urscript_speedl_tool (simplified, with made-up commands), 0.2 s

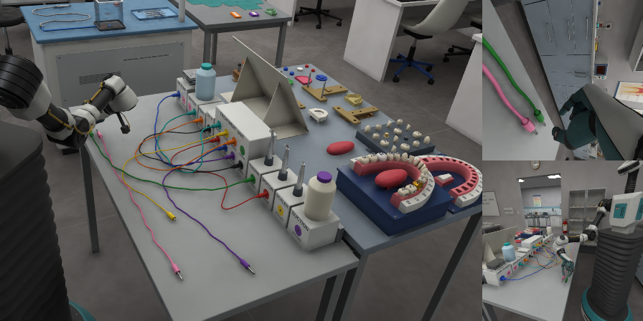R -482 965 1573, -32 71 63, -89 0 -45, 13, tips 15 27 124, 15 67 125, 6 43 74, -10 40 66, -21 39 59. Base. Camera 1022, 5 57 82, 100 -9 0

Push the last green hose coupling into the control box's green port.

speedl(in_tool([0.057, 0.009, 0.051, -0.04, 0.00, -0.03]), a=5)
rq_move(240)
set_thumb([0.000, 0.006, 0.000])
set_index([0.000, -0.006, 0.000])
set_middle([0.000, 0.003, 0.000])
set_ring([0.005, 0.001, 0.000])
set_little([0.002, 0.004, 0.000])
set_base([0.000, 0.000, 0.00])
